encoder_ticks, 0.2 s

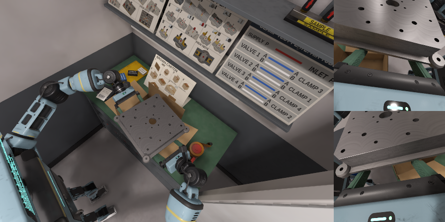R joints 111 37 -76 63 -42 78 124, 574 -147 1300, 3 86 -51, 100 -4 -1, 110. L joints 115 35 -86 67 -36 69 123, 573 99 1298, 5 -86 -51, -100 -5 -1, 110. Torso joints 504. Base. Camera 380 -271 2038, 39 32 -87, 77 -63 11
3305,2468,1180,2768,1575,2938,3456,110,3360,2441,1069,2810,1636,2834,3451,110,504,0,0,2048

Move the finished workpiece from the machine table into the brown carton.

3307,2465,1188,2778,1581,2933,3444,110,3364,2439,1072,2819,1638,2823,3455,110,505,0,0,2062
